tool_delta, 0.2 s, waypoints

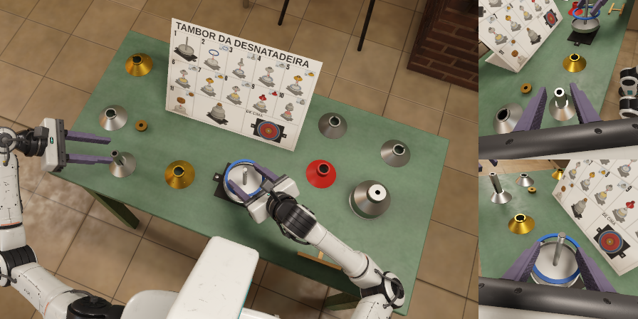R 18 1103 371, -45 64 62, 81 0 59, 72. L -362 1091 441, 75 64 15, 20 0 -98, 48. Camera 1210, 0 93 36, 100 0 0

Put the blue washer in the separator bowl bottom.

R485500512500500500502 L500500500
